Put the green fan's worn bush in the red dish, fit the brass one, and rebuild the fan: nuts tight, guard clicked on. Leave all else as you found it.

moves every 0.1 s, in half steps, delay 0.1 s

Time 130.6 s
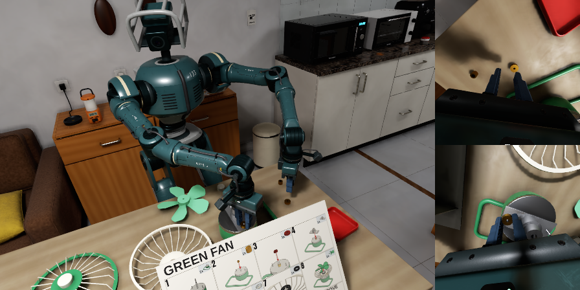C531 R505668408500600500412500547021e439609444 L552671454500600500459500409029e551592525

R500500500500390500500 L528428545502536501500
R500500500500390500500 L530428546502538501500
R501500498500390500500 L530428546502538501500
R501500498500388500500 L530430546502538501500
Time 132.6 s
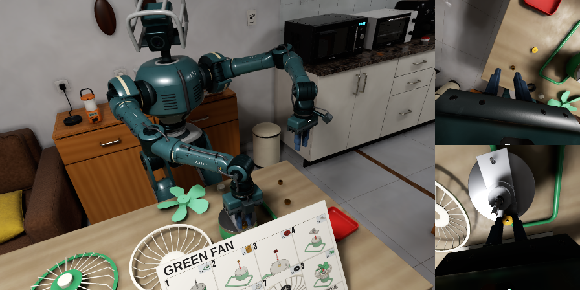C531 R505668408500600500588500548021e439607443 L563642472500600500419500441029e561578546

hold
hold
hold
R500500500500544500510
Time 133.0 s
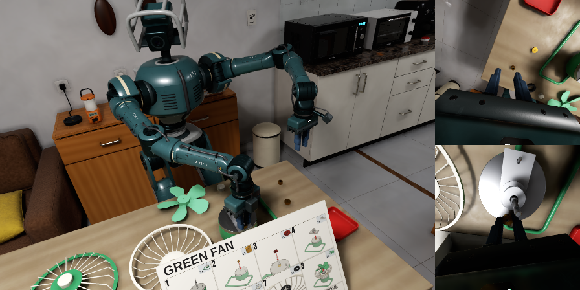C531 R505668408500600500570500571021e439607443 L563642472500600500419500441029e561578546

R500500500500590500507e500498500
R500500500500606500500
R500500500500606500500
R500500500500608500500
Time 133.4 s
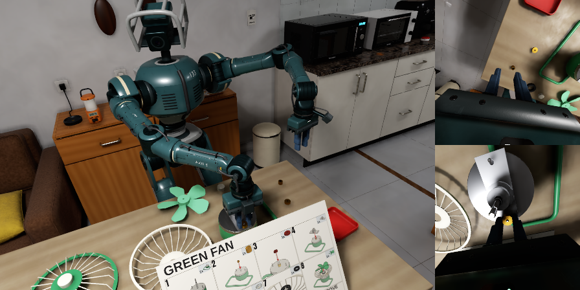C531 R505668408500600500596500527024e439607443 L563642472500600500419500441029e561578546

R500500500500608500500e501494498
R502500501500608500500
R500500500500608500500
R500500500500608500500
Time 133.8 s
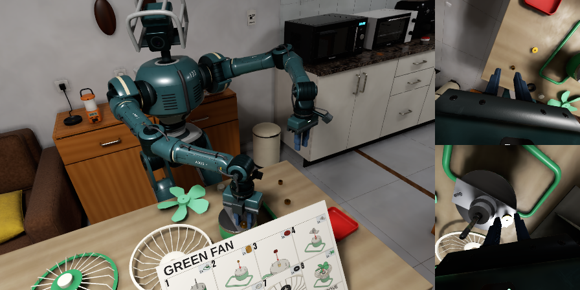C531 R505668408500600500586500449028e439607443 L563642472500600500419500441029e561578546

R498500499500608500500
R500500500500608500500
R500502500500606500500
R500500500500606500500e500498500
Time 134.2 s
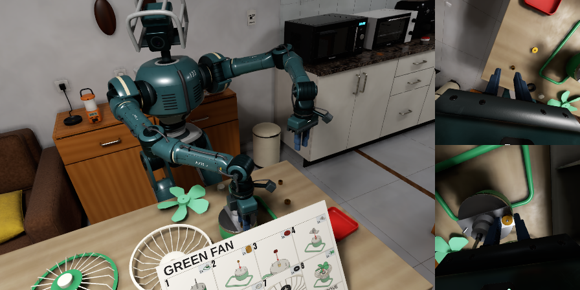C531 R505668408500600500523500403028e439608443 L563642472500600500419500441029e561578546

R500500500500608500500
R500498500500608500500
R500500500501608498500
R500500500500608500500
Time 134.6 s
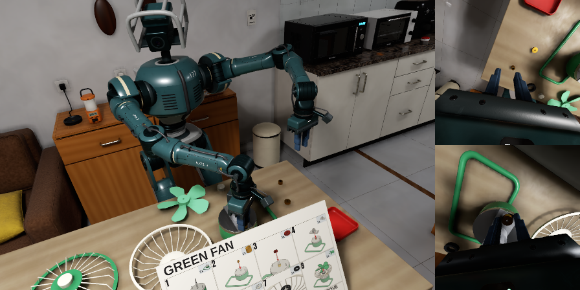C531 R505668408500600500446500416028e439608443 L563642472500600500419500441029e561578546

R500500500500608500500e500498500
R500500500500606500500
R498500499500606500500
R500502500500608500500
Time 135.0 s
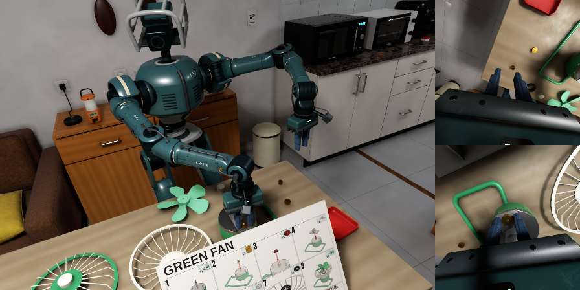C531 R505668408500600500402500481028e439608443 L563642472500600500419500441029e561578546

R502500501500608500500
R500500500500608500500e498498499
R500500500500608500500
R500500500500608500500
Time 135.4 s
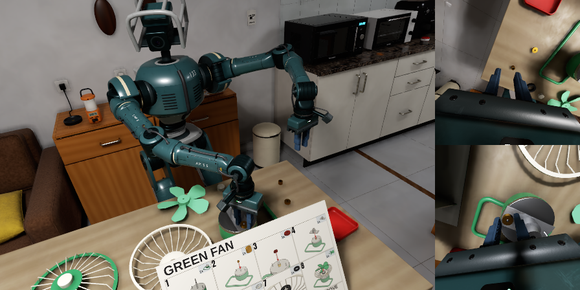C531 R505668408500600500418500557028e439609444 L563642472500600500419500441029e561578546

R500500500500600500472
R500500500500560500500
R500500500500512500500
R500500500500456500500
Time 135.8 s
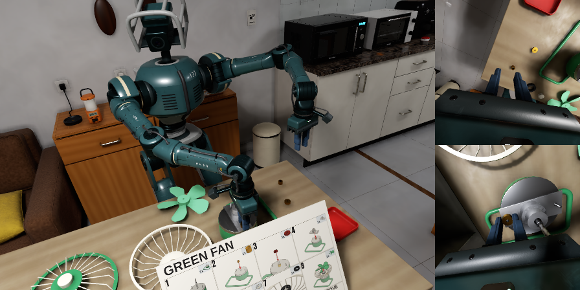C531 R505668408500600500471500596021e439610444 L563642472500600500419500441029e561578546

R500500500500414500500
R500500500500398500500e497490498
R500500500500396500500
R500500500500394500500
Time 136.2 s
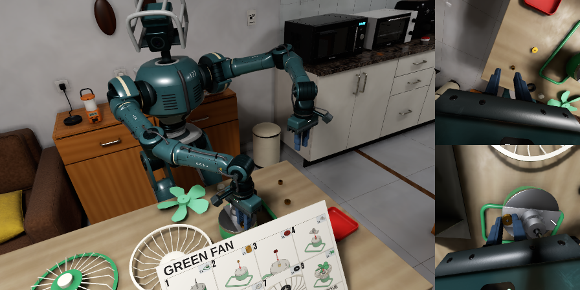C531 R505668408500600500428500569020e439609443 L563642472500600500419500441029e561578546

R500500500500394500500
R500500500500394500500
R500500500500394500500
R500500500500394500500
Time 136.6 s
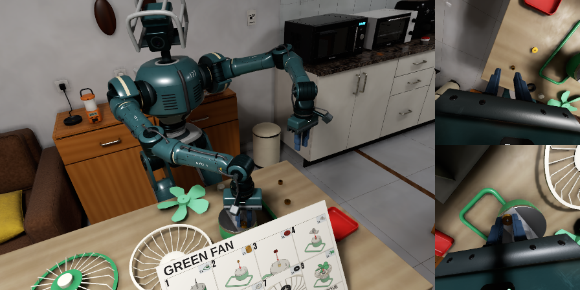C531 R505668408500600500400500497020e439609443 L563642472500600500419500441029e561578546

R500500500500394500500
R500500500500394500500e500490497
R500500500500394500500
R500500500500394500500
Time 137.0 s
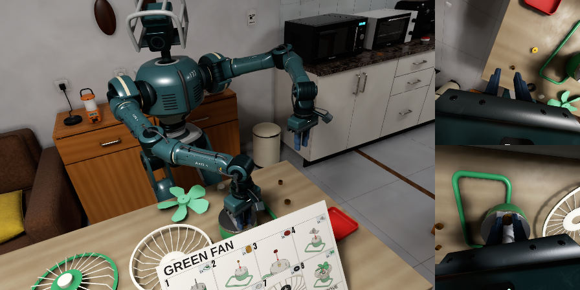C531 R505668408500600500432500427020e439608443 L563642472500600500419500441029e561578546

R500500500500394500500
R500500500500394500500
R500500500500394500500
R500500500500394500500
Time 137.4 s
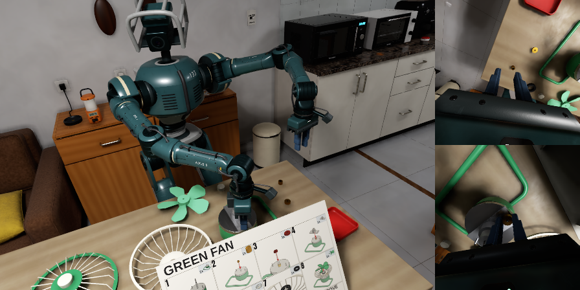C531 R505668408500600500504500400020e439608443 L563642472500600500419500441029e561578546

R500500500500394500500
R500500500500394500500e501490498
R500500500500394500500
R500500500500396500500
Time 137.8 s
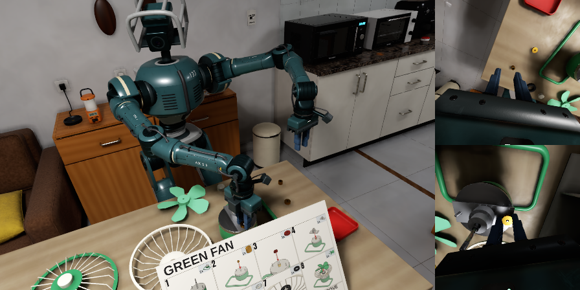C531 R505668408500600500574500433020e439607443 L563642472500600500419500441029e561578546

R500500500500396500500
R500500500500394500500
R500500500500394500500
R501500498500394500500
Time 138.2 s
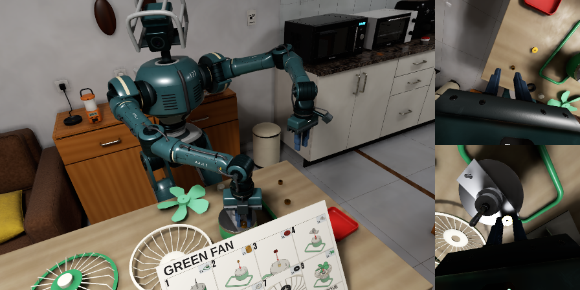C531 R505668408500600500600500505020e439607443 L563642472500600500419500441029e561578546

R501500498500400500500
R501500498498438499500
R500500500498478499500
hold
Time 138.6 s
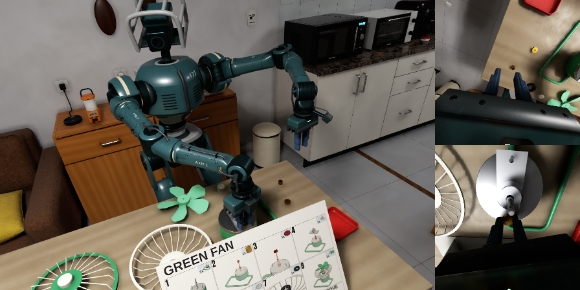C531 R505668408500600500575500566020e439607443 L563642472500600500419500441029e561578546

R501500498500500500500
hold
hold
R501500498500544500510e500492500
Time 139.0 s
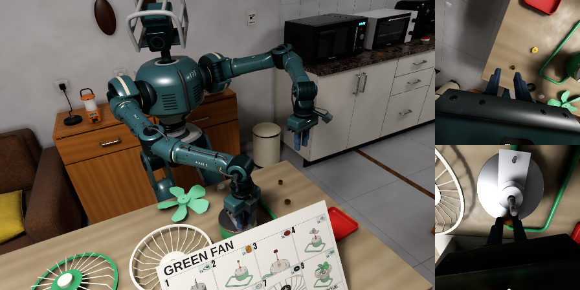C531 R505668408500600500575500566020e439607443 L563642472500600500419500441029e561578546

R500500500500588500508
R500500500500604500500
R500500500500604500500
R500500500500606500500
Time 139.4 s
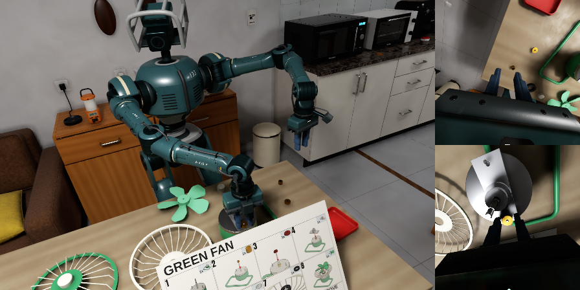C531 R505668408500600500598500521028e439607443 L563642472500600500419500441029e561578546

R500500500500606500500
R500500500500606500500
R500500500500606500500e500496500
R500500500500604500500
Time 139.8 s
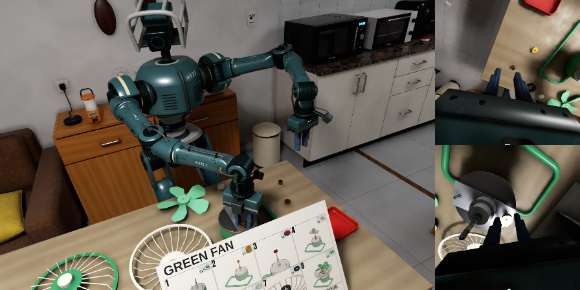C531 R505668408500600500578500437028e439608443 L563642472500600500419500441029e561578546

R500500500500604500500
R499502502500606500500
R500500500500606500500
R500498500501606498500e500496497
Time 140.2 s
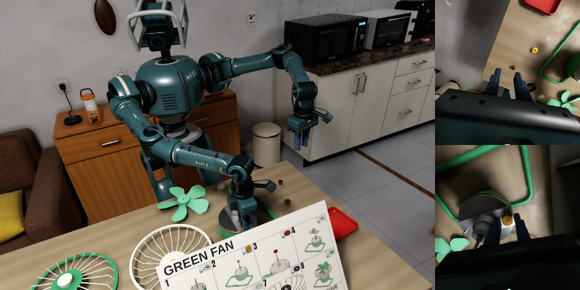C531 R505668408500600499520500402028e439608443 L563642472500600500419500441029e561578546

R500500500501606498500
R498500499500604500500
R500502500502604501500
R502500501500606500500
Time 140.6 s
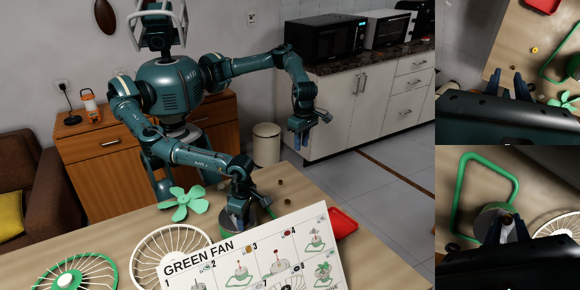C531 R505668408500600500445500416028e439608443 L563642472500600500419500441029e561578546

R500500500500606500500
R498500499500604500500e498498499
R500500500500606500500
R500498500500606500500
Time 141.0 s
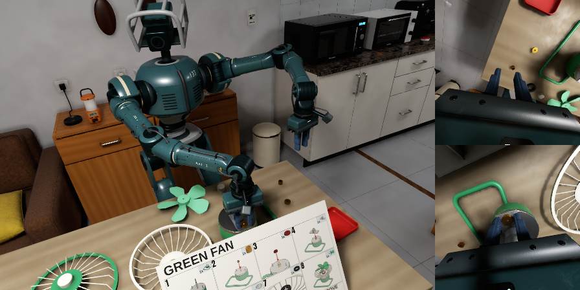C531 R505668408500600500401500490028e439608443 L563642472500600500419500441029e561578546

R500500500500606500500
R500500500500604500500
R500500500500604500500
R500500500500606500500e497500500
